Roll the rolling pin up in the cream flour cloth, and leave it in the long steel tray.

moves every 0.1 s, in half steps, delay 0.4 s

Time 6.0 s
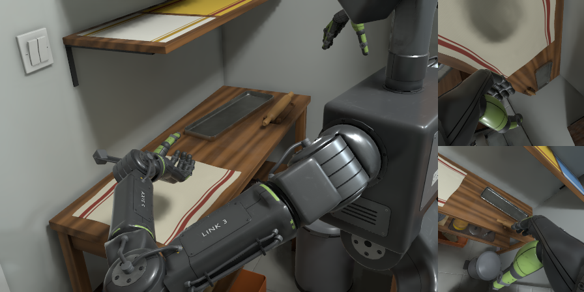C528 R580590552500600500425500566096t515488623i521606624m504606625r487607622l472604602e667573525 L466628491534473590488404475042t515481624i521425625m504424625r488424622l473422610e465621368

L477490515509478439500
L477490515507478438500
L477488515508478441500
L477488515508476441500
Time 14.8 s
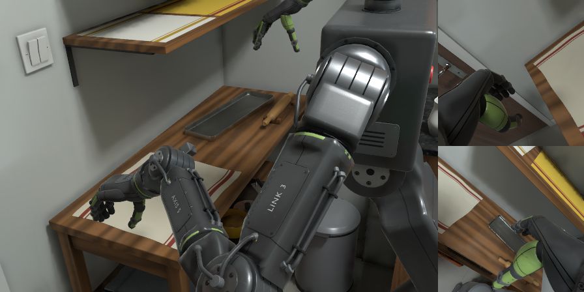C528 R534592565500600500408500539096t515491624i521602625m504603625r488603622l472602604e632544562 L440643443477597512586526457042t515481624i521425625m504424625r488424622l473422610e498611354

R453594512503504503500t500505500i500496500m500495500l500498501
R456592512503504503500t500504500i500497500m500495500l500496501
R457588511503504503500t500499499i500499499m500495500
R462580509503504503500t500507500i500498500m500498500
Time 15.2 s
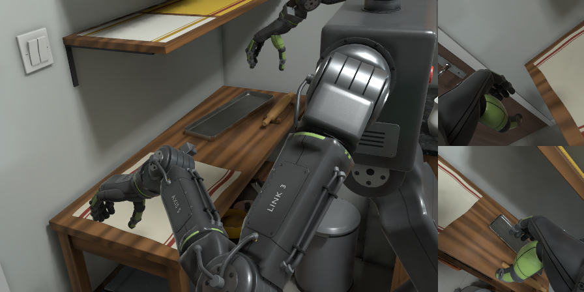C528 R526609567498600501409498541074t515502624i521592626m504592625r488590622l473593608e622551571 L440643443477597512586526457042t515481624i521425625m504424625r488424622l473422610e498611354

R472558505t501524497i500488499m500494499
R483534503t500499500i500499500m500499500
R496512501501500501500
hold
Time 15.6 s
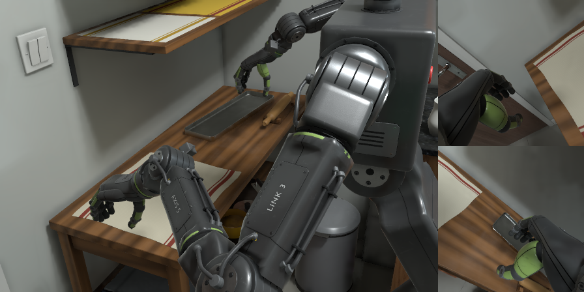C528 R516629570497600502410496544063t515508624i521587626m504586625r488586622l473588609e611564577 L440643443477597512586526457042t515481624i521425625m504424625r488424622l473422610e498611354

R501496499m500501500
hold
hold
hold
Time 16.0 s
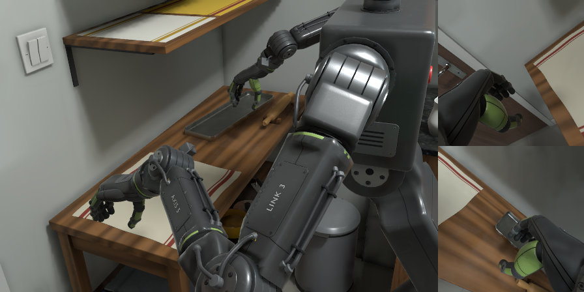C528 R513636571496600502411495544057t515512624i521584626m504584625r488586622l473588609e608568578 L440643443477597512586526457042t515481624i521425625m504424625r488424622l473422610e498611354

hold
hold
Re506504497
R503498500e506512497 Le500500500
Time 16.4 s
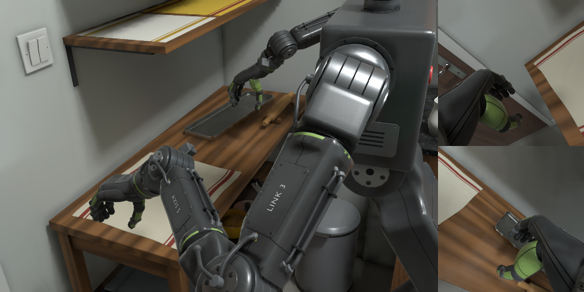C528 R513636571496600502411495544061t515509624i521585626m504585625r488586622l473588609e608568578 L440643443477597512586526457042t515481624i521425625m504424625r488424622l473422610e498611354

R504500499500502500500e506512497
Re509512497
R501496499e506512497
Re507520496
Re507520496
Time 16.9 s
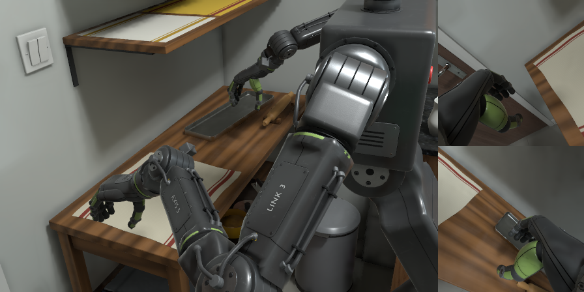C528 R513636571496600502411495545061t515509624i521585626m504585625r488586622l473588609e609570577 L440643443477597512586526457042t515481624i521425625m504424625r488424622l473422610e498611354

Re510530493
Re511544489
Re514560483
Re512570477
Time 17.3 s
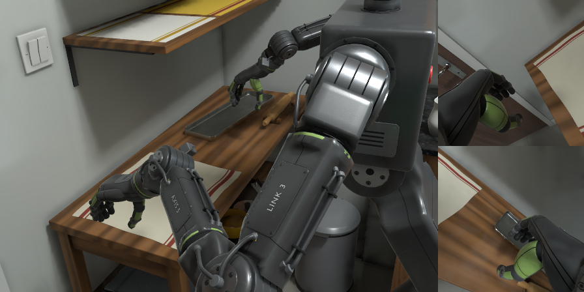C528 R513636571496600502411495545061t515509624i521585626m504585625r488586622l473588609e610573576 L440643443477597512586526457042t515481624i521425625m504424625r488424622l473422610e498611354

R503500497e509578472
Re503584466
Re498586460
R501496499500500500500e491584456
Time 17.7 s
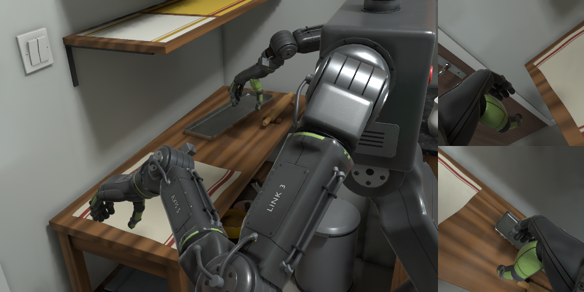C528 R512635571495600503411495544061t515509624i521585626m504585625r488586622l473588609e612585573 L440643443477597512586526457042t515481624i521425625m504424625r488424622l473422610e498611354

R501498499e483582455
R500498497e476582450
R501498496499500499500e469578446
R500498497e465570444
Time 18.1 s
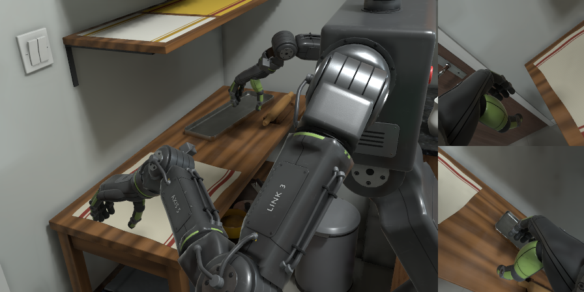C528 R513635571495600503411494545061t515509624i521585626m504585625r488586622l473588609e612603565 L440643443477597512586526457042t515481624i521425625m504424625r488424622l473422610e498611354

R500500497e469554454
Re483528477
hold
hold
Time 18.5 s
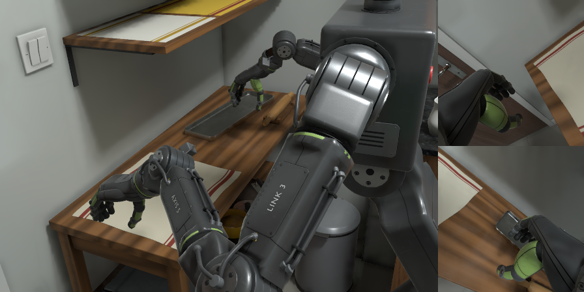C528 R513635571495600502411495545061t515509624i521585626m504585625r488586622l473588609e606620553 L440643443477597512586526457042t515481624i521425625m504424625r488424622l473422610e498611354

R503498500
R508500511
R518502530
R532506555499498499500
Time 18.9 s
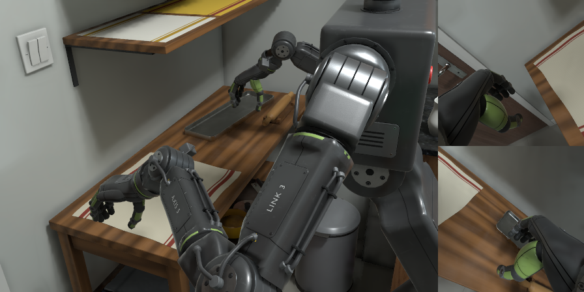C528 R513636571495600502411495545061t515509624i521585626m504585625r488586622l473588609e604623550 L440643443477597512586526457042t515481624i521425625m504424625r488424622l473422610e498611354

R542510577
R547512588499498499500
R550512591499498499500
R551512592499496499500
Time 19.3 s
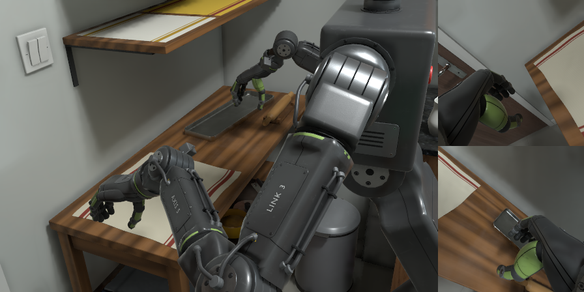C528 R516636578496600502410495544061t515509624i521585626m504585625r488586622l473588609e607621551 L440643443477597512586526457042t515481624i521425625m504424625r488424622l473422610e498611354

R551512592
R550512591500498497500
R549512592500498497500
R549510592500498497500
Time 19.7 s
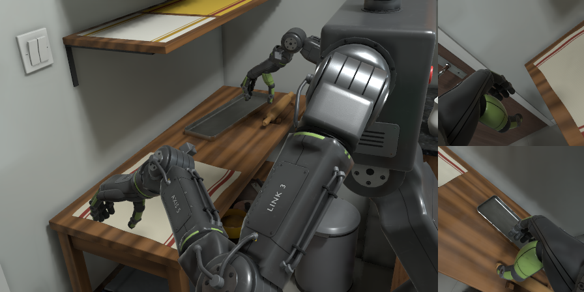C528 R526639598497600501409497542061t515509624i521585626m504585625r488586622l473588609e613616554 L440643443477597512586526457042t515481624i521425625m504424625r488424622l473422610e498611354

R549510590501498499500
R546510584501496499500
R540510575
R531506554500498497500
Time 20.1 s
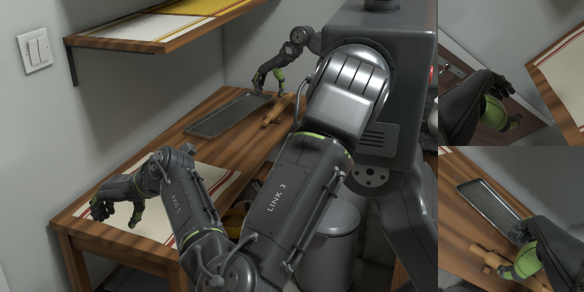C528 R536642618498600500409499541061t515509624i521585626m504585625r488586622l473588609e612611559 L440643443477597512586526457042t515481624i521425625m504424625r488424622l473422610e498611354

R518502530
R508498511
hold
hold
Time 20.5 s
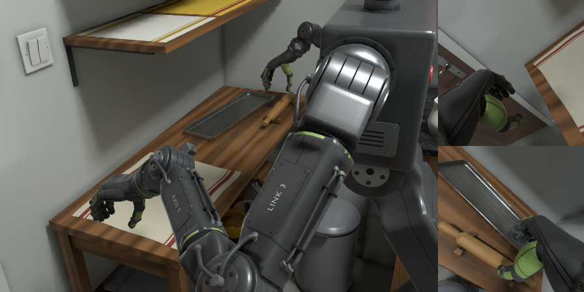C528 R545645635499600500408500539061t515509624i521585626m504585625r488586622l473588609e608605565 L440643443477597512586526457042t515481624i521425625m504424625r488424622l473422610e498611354

hold
hold
hold
R501496496
hold
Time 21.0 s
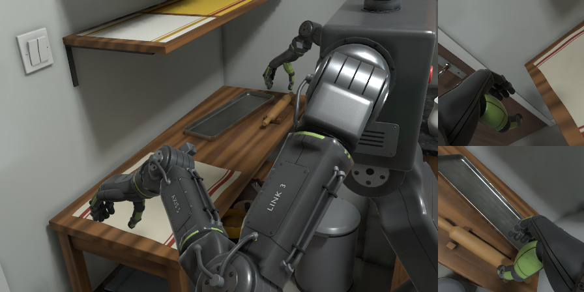C528 R546645637500600500408500539061t515509624i521585626m504585625r488586622l473588609e607604566 L440643443477597512586526457042t515481624i521425625m504424625r488424622l473422610e498611354

hold
R500496497
hold
R499498496
R496510490
R493526484500502500500
R489542477
R488554476500502500500
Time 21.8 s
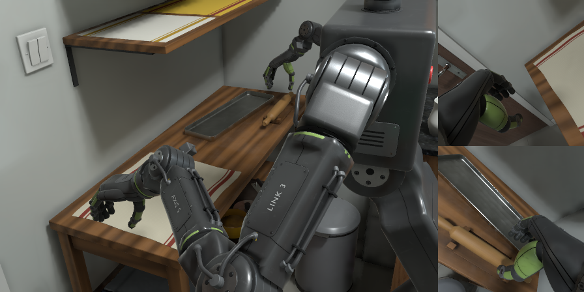C528 R546645636500600500408500539061t515509624i521585626m504585625r488586622l473588609e608605566 L440643443477597512586526457042t515481624i521425625m504424625r488424622l473422610e498611354

R490554482
R497548489t500505500i500495500m500495500r500495500l500495500
R500538494
R500526497t500505500m500495500r500495500l500495500
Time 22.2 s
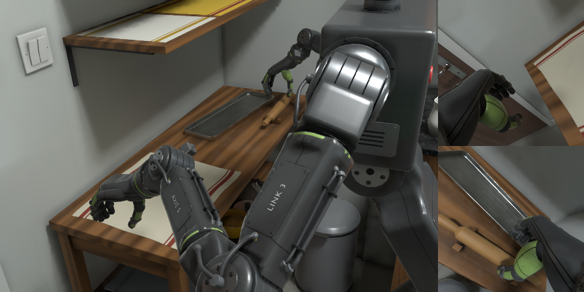C528 R543654633500600500408500540061t515509624i521585626m504585625r488586622l473588609e607609562 L440643443477597512586526457042t515481624i521425625m504424625r488424622l473422610e498611354

R500514497t500504500i500495500m500495500r500495500l500496500
Rt500504500i500497500m500499500
Rt501519497i500490499m500495499r500497500
Rt500505500i500497500m500498500r500494500l500494500
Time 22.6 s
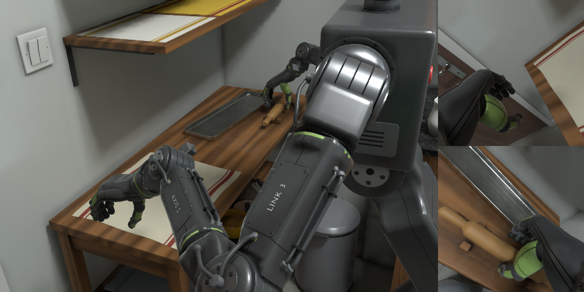C528 R543663632500600500409500541052t515513624i521581626m504580625r488582622l473583609e605612561 L440643443477597512586526457042t515481624i521425625m504424625r488424622l473422610e498611354

Rt501516497i500491499m500494499r500494500
Rt502526491i499485496m500491498
Rt504540482i499476492m500485496r500494500l500495500
Rt504536484i499475493
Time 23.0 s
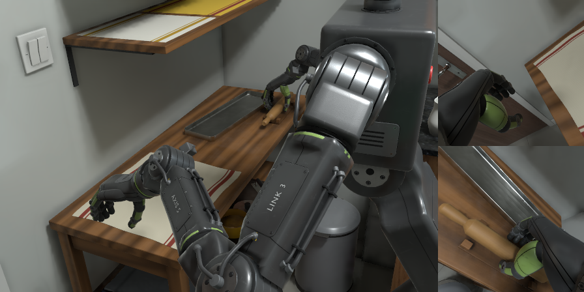C528 R543664631500600500409500541035t516524623i521574625m504576625r488577622l473579609e605613560 L440643443477597512586526457042t515481624i521425625m504424625r488424622l473422610e498611354

Rt504536484i500474492m500486497r500493498l500495500
Rr501492498
Rt503537483i500474492
Rt503538482m501488496r500495499l500499500
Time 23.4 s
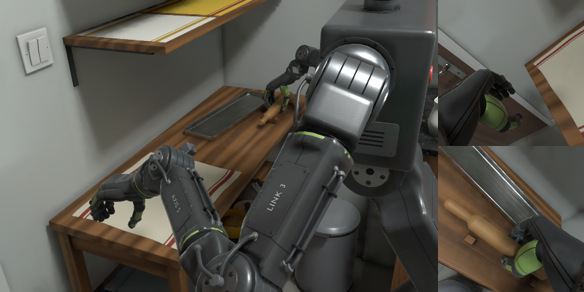C528 R543664631500600500409500541029t516528623i520572625m504572624r487572622l473572609e605613560 L440643443477597512586526457042t515481624i521425625m504424625r488424622l473422610e498611354

hold
Rt502536483i499476492m501489496
R501494499t502535485i499477493
Rt501533486i499478494m501490497
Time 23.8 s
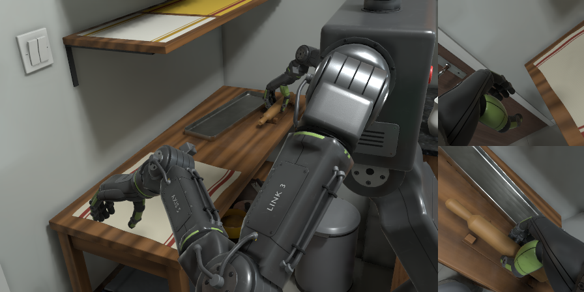C528 R543664631500600500409500541029t517527623i521571625m504570625r487570622l473569609e605613560 L440643443477597512586526457042t515481624i521425625m504424625r488424622l473422610e498611354

Rt501532487i500479494
Rt501530488m500491497
Rt500529489i500480494r501496499
Rt500528490i500481495m500492497
R500490497t499526490i500482495r501497499
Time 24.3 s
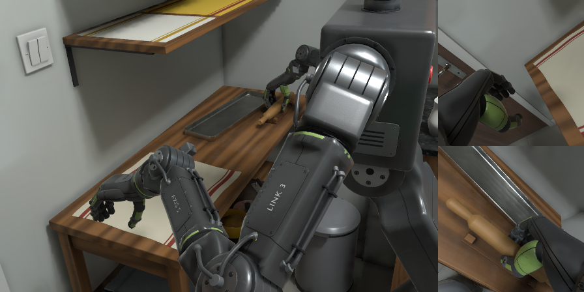C528 R543663632500600500409500541029t517527623i520572625m504570625r487570622l473568609e605613560 L440643443477597512586526457042t515481624i521425625m504424625r488424622l473422610e498611354

R500480497
R500464494i499483495
R497450491t502534486i499479494m501490497r500496499
R486450477t503538483i499477493m501489496r500495499
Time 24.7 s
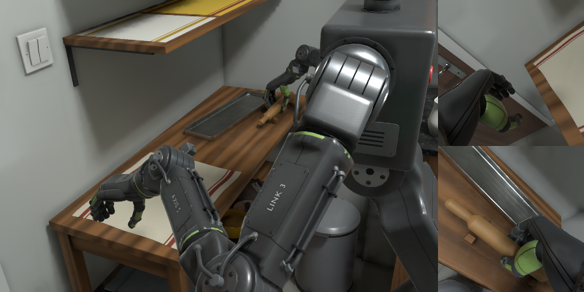C528 R543663632500600500409500541029t516526624i521571625m504570625r488570622l473568609e605613560 L440643443477597512586526457042t515481624i521425625m504424625r488424622l473422610e498611354

R471464456t503539482
R455478432500502500500t503541481i499474492m500486496l500497500
R446490419
R442496412e497532472
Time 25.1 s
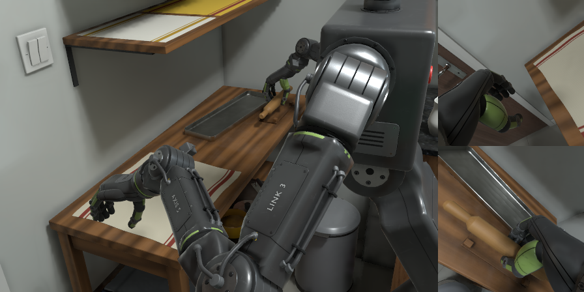C528 R542655629500600500409500540029t515526623i521571625m504570625r488570622l473568609e608611561 L440643443477597512586526457042t515481624i521425625m504424625r488424622l473422610e498611354

R440496410501500501500t502537485i500476493m501487496
R440496410t501532488i500480494m501489496r500496499
R440496410t501528491i500482495m500491497r500497499l500498500
R439496412t500523493i500485496m500492498r500498500l500499500
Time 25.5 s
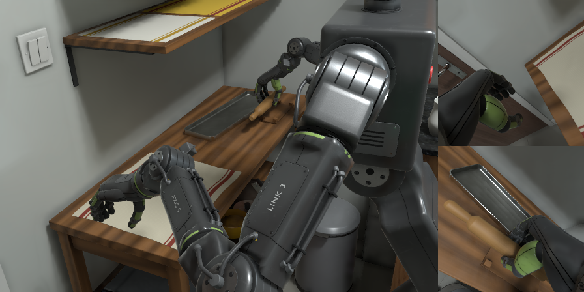C528 R531653613500600500409500541029t515526624i520570625m504570625r488570622l472566609e609615556 L440643443477597512586526457042t515481624i521425625m504424625r488424622l473422610e498611354

R439496412t500520494i500487497m500493498
R439496409t500518495i500489497m500494498r500499500
R440496410t500521494i500488497r500498499
R440496410t501528491i500484496m500492497r500497499
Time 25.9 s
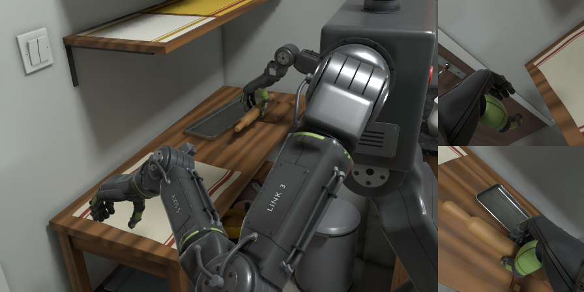C528 R518653594500600500409500541030t515525624i521570626m504570625r487570621l472565609e606621552 L440643443477597512586526457042t515481624i521425625m504424625r488424622l473422610e498611354

R442496412t502533488i499482495m501490497l500499500
R442496412t502535486i499481494
R440496410
R439496409
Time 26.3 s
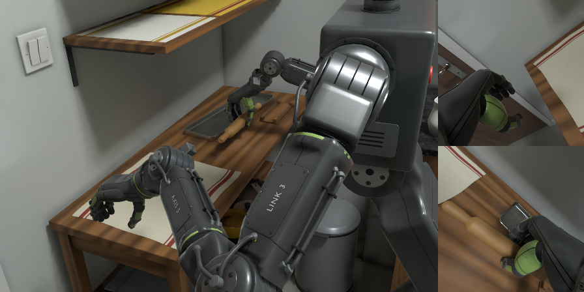C528 R504653575500600500409500541030t515525624i521570625m504569625r487570622l472565609e597627548 L440643443477597512586526457042t515481624i521425625m504424625r488424622l473422610e498611354

R440496407t502532487m500489496
R442498409t502531489i500482495
R443498410t501528490i500483495m500491496
R442496412t501526492i500484496m501491497
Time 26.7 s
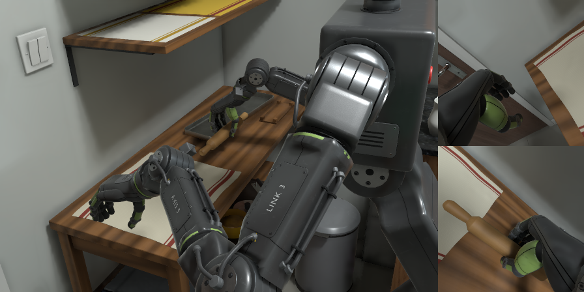C528 R492653556500600500409500541029t515526624i521570625m504570625r487570622l472565610e584633541 L440643443477597512586526457042t515481624i521425625m504424625r488424622l473422610e498611354

R442496412501502501500t500523493i500486497m501492498r501498500
R440496410t500522494i499487497m500493498e435496471
R442496412t500521494i499488497r500499500e435480499
R446500419t500520494l500500499e435474511
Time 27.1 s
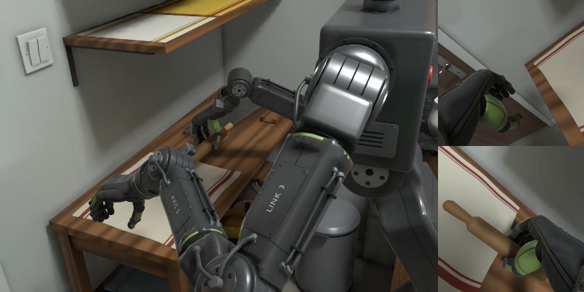C528 R479653537500600500409500541029t515525624i521570625m504570625r487570622l472565610e570636532 L440643443477597512586526457042t515481624i521425625m504424625r488424622l473422610e498611354

R451506425t501523493r500498500e439474504
R460514436t501527491i500485496m501492497r500497499e448476504
R467522449t502530489i500483495m501491497l500499500e459480501
R475528460t502531488m501490496r500496499e473490490
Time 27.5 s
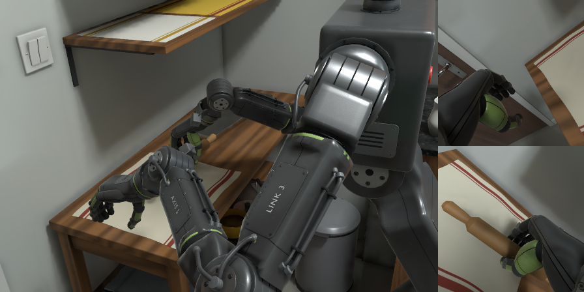C528 R466654518500600500409500542030t515525624i521570626m504570625r487570622l472565609e556633529 L440643442477597512586526457042t515481624i521425625m504424625r488424622l473422610e498611354

R482524470r500497499
R489516480
R496506490t502530489
R500500497
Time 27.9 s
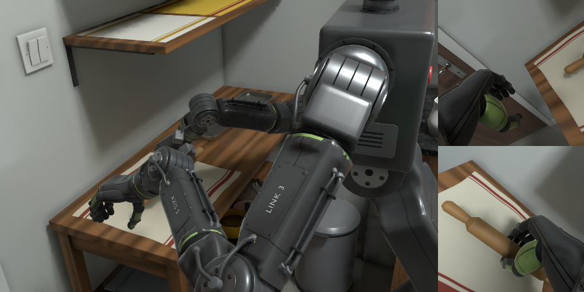C528 R458659506500600500409500543029t515525624i521570626m504570625r487570622l472565609e547629528 L440643442477597512586526457042t515481624i521425625m504424625r488424622l473422610e498611354

R501498501501500501500t502529490m500491497r501498500
Rt501527491i499484496
Rt501526491i499485496
Rt501525492m500492497
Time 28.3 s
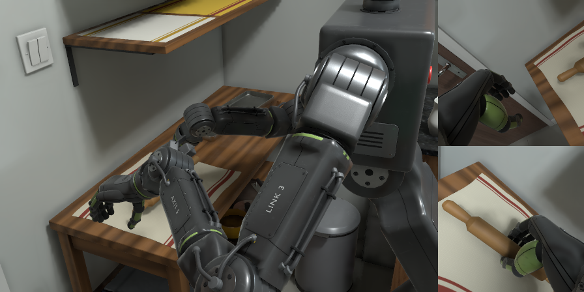C528 R456661503500600500409500542029t515525624i521570626m504569625r487570622l472565609e546629525 L440643442477597512586526457042t515481624i521425625m504424625r488424622l473422610e498611354

Ri500486496
Rt501524492
R504498504
R504500504t501526491
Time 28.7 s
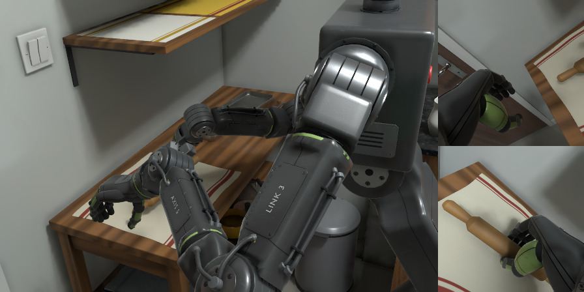C528 R456661503500600500409499542029t515525624i521570626m504570625r488570622l472565609e546629525 L440643442477597512586526457042t515481624i521425625m504424625r488424622l473422610e498611354

Rt502529490i499484496m500491497
Rt502531488i499483495m500490496r500497499
Rt502532488i499482495
Rt502531489
R506500500500498500500
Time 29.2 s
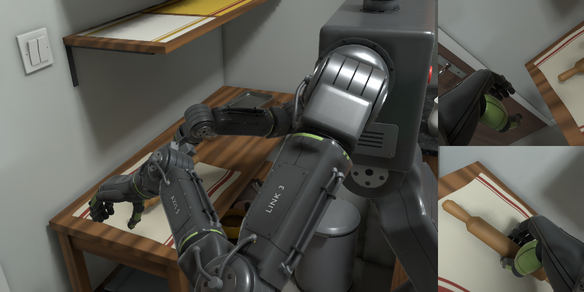C528 R456662504500600500409499542029t515525624i521570625m504570625r488570622l472565609e546629526 L440643442477597512586526457042t515481624i521425625m504424625r488424622l473422610e498611354

R507504499t502530489i500483495r500498500
R510510499500496500500t502529490m501491497
R510512499500494500500
R508508500t502528491i499484496
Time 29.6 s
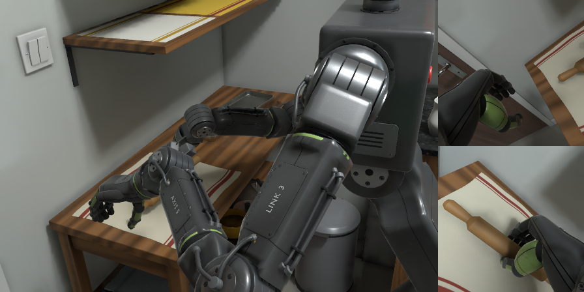C528 R456662504500600500409499542029t515525624i521570625m504569625r488569622l472565609e547629526 L440643442477597512586526457042t515481624i521425625m504424625r488424622l473422610e498611354

R504502499t501523493i499487497m500493498
Rt500509498i500495499m500497499r500499500
R503498500t500499500i500501500m500501500r500501500l500501500
Rt500497500i500503500m500503500r500503500l500503500
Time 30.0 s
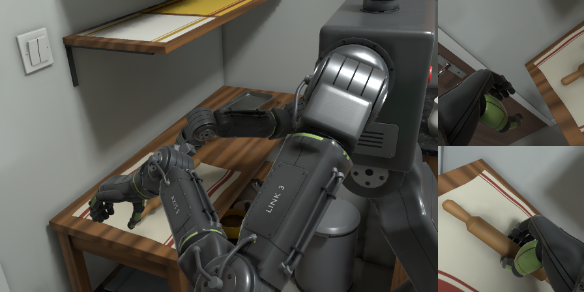C528 R457665503500600500408500539029t515525624i521570625m504569625r488570622l472565609e548630526 L440643442477597512586526457042t515481624i521425625m504424625r488424622l473422610e498611354

Rt500496500i500505500m500505500r500505500l500506500
Rt500489500i500511500m500511500r500510500l499515500
Rt500491500i500508500m500508500l500514500
Rt500494500i500504500m500504500
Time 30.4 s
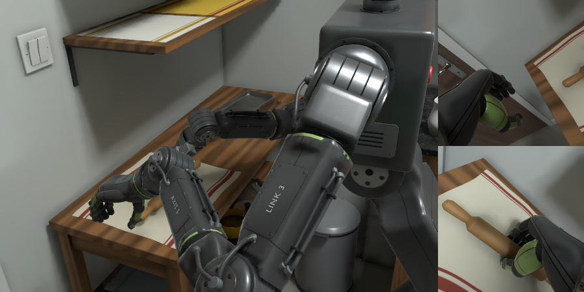C528 R458665503500600500408500539033t515523624i521571626m504571625r488570622l472565609e549630526 L440643442477597512586526457042t515481624i521425625m504424625r488424622l473422610e498611354

Rt500499500l501504500
hold
hold
hold
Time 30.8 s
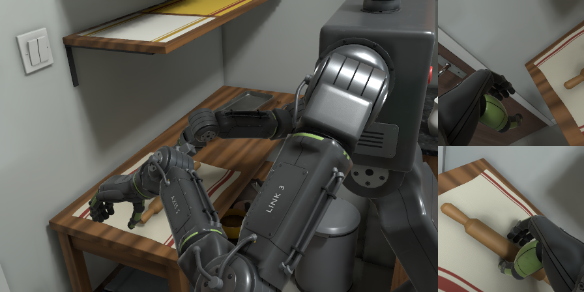C528 R458665503500600500408500539052t515514624i521581626m504580625r488580622l472580609e549630526 L440643442477597512586526457042t515481624i521425625m504424625r488424622l473422610e498611354

R504488504 L503500500
R507476507t500505500i500495500m500496500r500495500l500496500 L504504501
R515460516t500512499i500494499m500497499 L507510507
R527454524t500504500i500496500m500496500 L514514514497500497500
R546464533499502501500t501514498i500492499m500495499 L531520531496500493500
R569480536500504503500t500497500i500501500m500499500 L549524550494500489500
